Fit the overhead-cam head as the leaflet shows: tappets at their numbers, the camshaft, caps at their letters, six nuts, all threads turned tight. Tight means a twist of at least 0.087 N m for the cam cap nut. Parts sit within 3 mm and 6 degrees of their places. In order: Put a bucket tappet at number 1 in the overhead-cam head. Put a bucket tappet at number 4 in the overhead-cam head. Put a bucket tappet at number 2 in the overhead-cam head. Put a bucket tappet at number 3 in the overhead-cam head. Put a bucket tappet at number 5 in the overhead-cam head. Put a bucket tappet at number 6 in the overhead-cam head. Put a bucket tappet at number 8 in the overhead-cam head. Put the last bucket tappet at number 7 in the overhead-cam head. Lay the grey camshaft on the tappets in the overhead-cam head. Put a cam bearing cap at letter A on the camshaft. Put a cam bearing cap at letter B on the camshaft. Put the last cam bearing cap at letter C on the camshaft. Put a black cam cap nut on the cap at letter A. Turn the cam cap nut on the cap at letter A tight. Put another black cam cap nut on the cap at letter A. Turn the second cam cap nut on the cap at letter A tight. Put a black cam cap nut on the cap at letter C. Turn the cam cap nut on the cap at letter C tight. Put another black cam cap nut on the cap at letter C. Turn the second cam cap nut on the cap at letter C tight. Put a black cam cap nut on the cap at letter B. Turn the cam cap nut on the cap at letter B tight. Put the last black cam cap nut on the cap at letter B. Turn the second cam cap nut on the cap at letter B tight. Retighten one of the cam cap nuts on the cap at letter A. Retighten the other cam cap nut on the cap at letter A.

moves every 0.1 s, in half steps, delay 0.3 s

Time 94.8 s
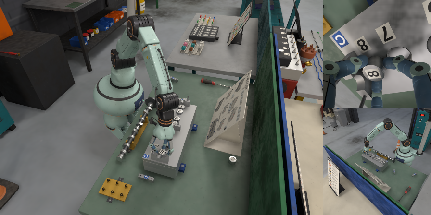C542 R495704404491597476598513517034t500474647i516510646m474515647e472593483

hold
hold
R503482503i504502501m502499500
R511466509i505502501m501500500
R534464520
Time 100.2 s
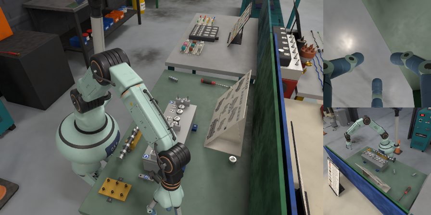C542 R498692327491597477598513518048t500468647i527516646m472516646e455592401

hold
hold
R511504509501494501500t500499500
R523508522503486500500
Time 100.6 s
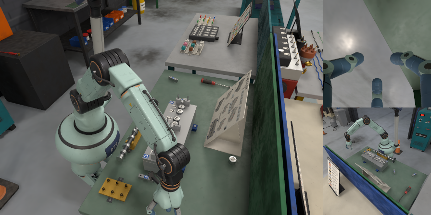C542 R499692327491597477598513517048t500468647i527516646m472516646e454592401

R538512539506476500500
R550516549507468502500
R554520554507464502500
R555520555507464499500
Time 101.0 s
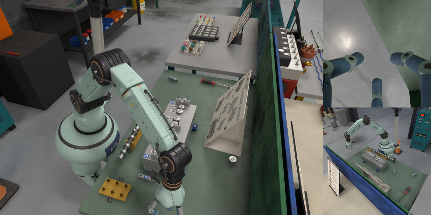C542 R501693329492597477597513522048t500468647i527516646m472516646e455592401

R556520557507464499500
R555518555506464500500
R558520556504462499500
R558520556504462499500
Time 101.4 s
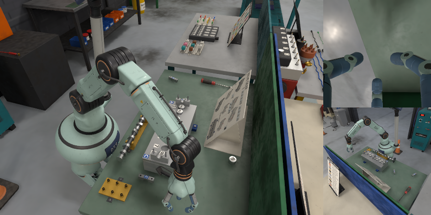C542 R514698343497598481586512550048t500467647i527516646m472516646e461594406

R556520557504464499500
R555518555506464497500
R555520555506462497500
R556520557503462497500
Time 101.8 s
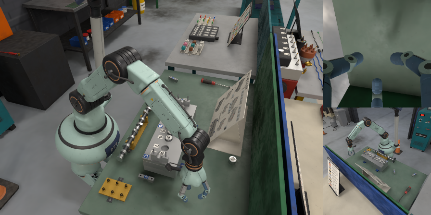C542 R526702355502599484569511572048t500467647i527516646m472516646e466596409

R558520556503462497500
R556520557503462497500
R555520555502464496500
R555518555500464494500
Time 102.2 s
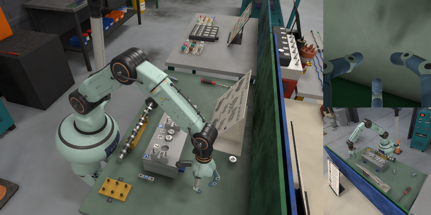C542 R538706367507599487546508588048t500467647i527516646m472516646e471599412

R555520555502464496500
R558518556502462496500
R556520557499462496500
R555520555497464494500
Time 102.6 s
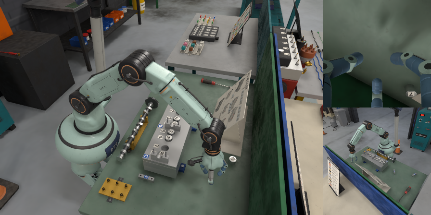C542 R550710380512599491520506598048t500467647i527516646m472516646e477604416

R555520555499464493500
R556520557500464494500
R558520556497464494500
R557520554497464494500
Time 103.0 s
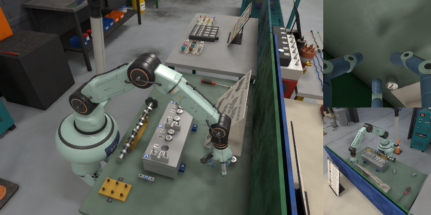C542 R563715392517598494492507599048t500467647i527516646m472516646e482609420

R554518554497464494500
R552518552496466493500
R543516542496472493500
R530510530499480496500
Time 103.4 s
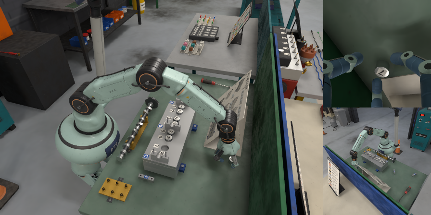C542 R575719404522598498466509594048t500467647i527516646m472516646e488617425

R513504515500490497500
hold
hold
hold
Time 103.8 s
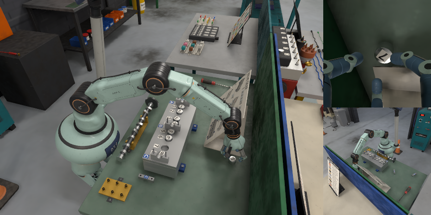C542 R583721412525597500450513586048t500467647i527516646m472516646e491622427

R495510497
R490520495
R490528495
R492530497
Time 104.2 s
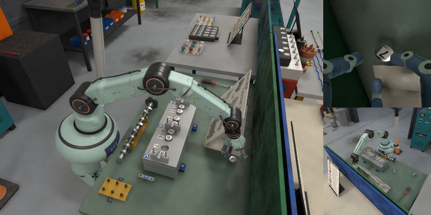C542 R583722413526597501449513585048t500467647i527516646m472516646e491622427

R493530498
R496524498
R499514499
hold
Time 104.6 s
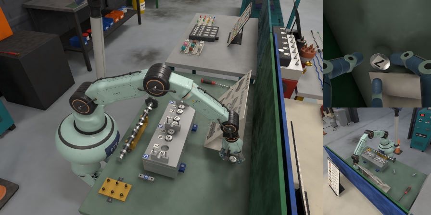C542 R581728412526597501449513585048t500467647i527516646m472516646e492624426

hold
Rt500505500i496498500m504498500
hold
Rt500505500i496498500m504498500
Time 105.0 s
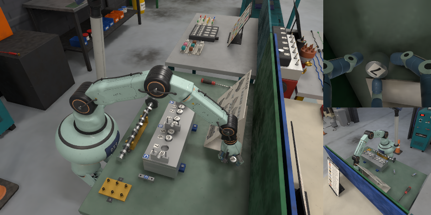C542 R581730412526597501449513585048t500467647i527516646m472516646e492625426

Rt500505500i496498500m504498500
Rt500505500i496498500m504498500
Rt500505500i496497500m504498500
Rt500503500i496497500m504497500
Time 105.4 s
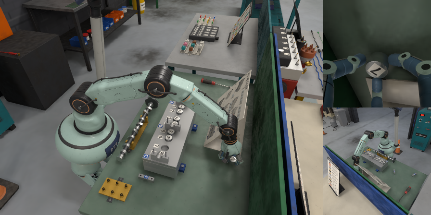C542 R581730412526597501449513585038t500473647i523514646m476514646e492625426

Rt500500499i501500500m504497500
Rt500506498i494496498m505497498
Rt500511495i488493494m511494494
Rt500511496i487492494
hold
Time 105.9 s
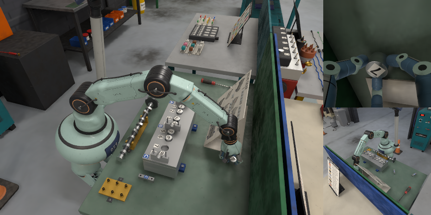C542 R581730412526597501449513585033t500476647i521513647m479512647e492625426

hold
R500482500m510494496
R497460494
R491440475
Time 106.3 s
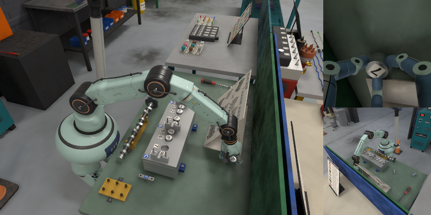C542 R581730412526597501449513585030t500477646i521512647m480512646e492625426

R485428457i487492494m511494495
R485420462500502500500t500511496i486491493m512493494
R487422477501504501500t500512495i484490492m514492493
R479440492503512503500t500513495i483490491m515491493
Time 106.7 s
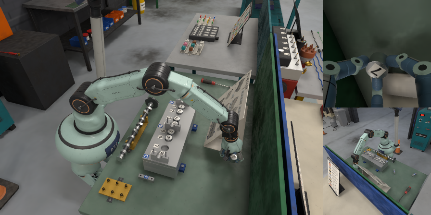C542 R580721408526597501450513585030t500477646i521512647m480512646e488618424

R466464501503522506500
R454476506503530506500
R450480507503536506500
R447480507503538506500
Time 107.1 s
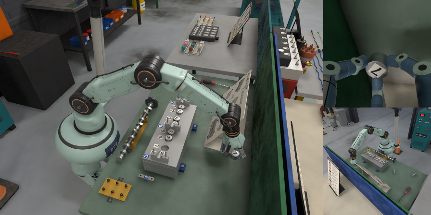C542 R575706404525597500455511589030t500478646i520512646m481512646e483608424

R447480507503538506500
R447480507503536506500
R446480508503536506500
R447478507501536507500
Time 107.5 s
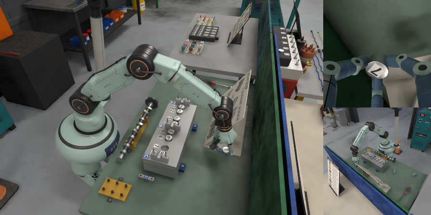C542 R564702405521598496480508598030t500478646i520512646m481512646e476599427

R447478507501538507500
R449480509501538504500
R447480507500538503500
R447480507498538504500
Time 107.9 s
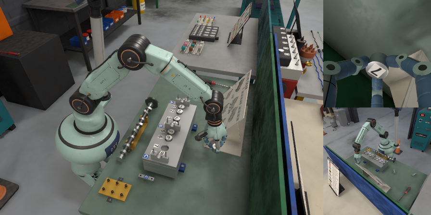C542 R552698406515599492507507600030t500478646i520512646m481512646e469591429

R447480507498538504500
R447480507498536504500
R447480507498536504500
R447480507497536503500
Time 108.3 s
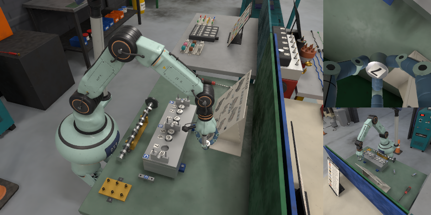C542 R541693408510599488535507593030t500478646i520512646m481512646e462585432

R447480507499538501500
R447480507497538503500
R447480507497538503500i484489491m515492493
R447480507496538501500
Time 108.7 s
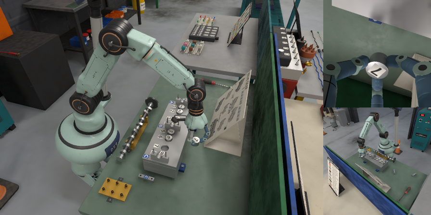C542 R529689409505599485559509580030t500478646i520512646m481512646e454579434

R447480507494538500500
R447480507494536500500
R447480507494536500500
R447480507494536500500
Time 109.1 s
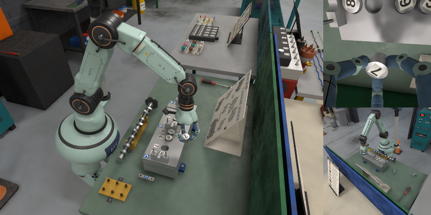C542 R517685410500598481580511559030t500478646i520512646m481512646e445575436

R450482507493536501500
R454492506494534500500
R463506504494526500500t500511496i486490493m512493495
R476524503497516500500t500509497i488492494m509494496
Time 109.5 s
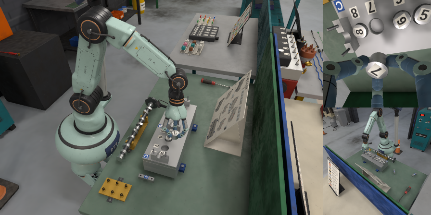C542 R505681412496597478593512535030t500478646i520512646m481512646e437571438

R491534502499508501500
R499526501m510495496
hold
hold
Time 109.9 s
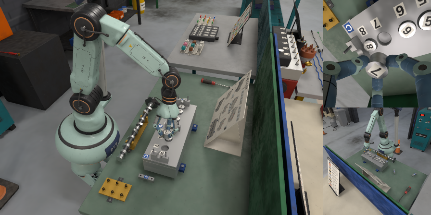C542 R498684412492597476597513519030t500477647i520512646m480511646e436571439

hold
R499512499
R496526498
R496540498
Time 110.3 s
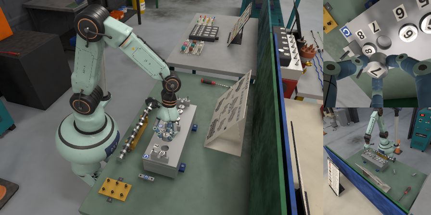C542 R498686413491597475598513518030t500477647i520512646m480512646e437571439

R496548498
R499544499t500510496i487491494m510494496
R499534501t500511495i486490493m512493495
R499518501t500510496i487491494m510494496
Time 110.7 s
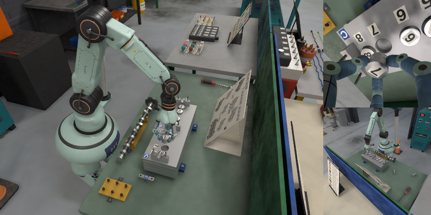C542 R498692412491596475597513518030t500477647i520512646m480512646e442573438

Rt500509496i488492494
R500500500501500499500
hold
hold
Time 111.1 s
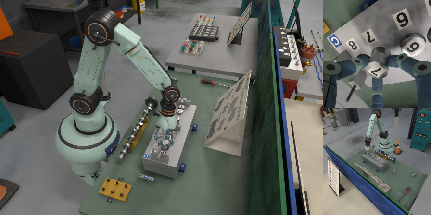C542 R498698412491596475597514518030t500478646i520512646m480512646e445574437

R499504499503500497500
R499510496504500496500
R500514497506500497500
R500516500506500497500
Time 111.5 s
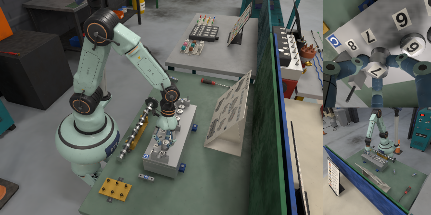C542 R498699412492597476598512518030t500477646i521512646m480512646e445574437

R500516500
R497514500t500507498i491494496m507496497
Rt500502499i497498499m502499499
R500502500t500499500i501501500m499501500
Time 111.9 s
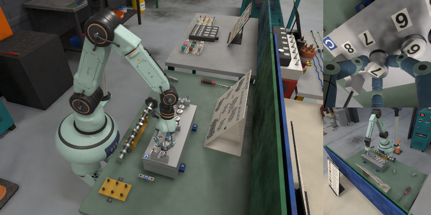C542 R498702412494598480598510518030t500477646i521512646m480512646e446575436

Rt500497500i503502500m497502500
Rt500497500
Rm498501500
Ri502501500
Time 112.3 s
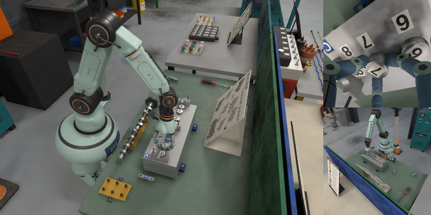C542 R497703412494598480598509518032t500476647i521513647m479512646e447575435

Ri502501500
Ri503501500
hold
Ri503501501
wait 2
R499484501i503502501
R493470504
R470470511t500499500i500500501
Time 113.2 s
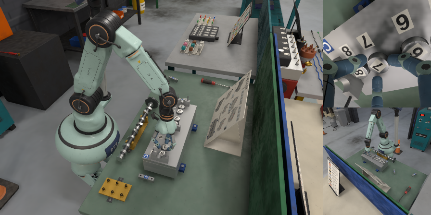C542 R497703412494598480598509518038t500473647i523514646m477514646e447575435

R449478518t500494500i503502500m495503500
R448488517t500489500i507504499m490505500
R457496515i507504499
R475500509
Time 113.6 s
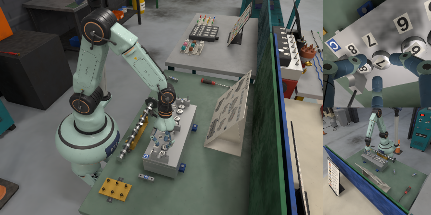C542 R493698413495598480598509518040t500473647i526515647m477514646e438572438

hold
hold
hold
B498502500
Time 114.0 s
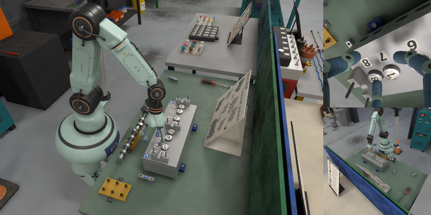C542 R485697416495598480598509518059t500463647i532519646m468519646e433570439

B494506500
B487513500
B480520500
B474526500
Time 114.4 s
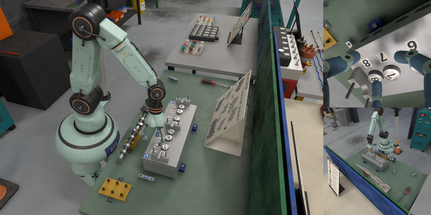C542 R485697416494598480598509518060t500462647i533519646m467519646e433570440

B470530500
B468533500
B466534499
B467533499
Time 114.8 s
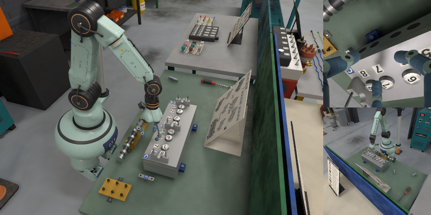C542 R480697428494598480598509518060t500462647i533519646m467519646e426570453

R500500500 B468532500
B471529500
B475525500
B480520500
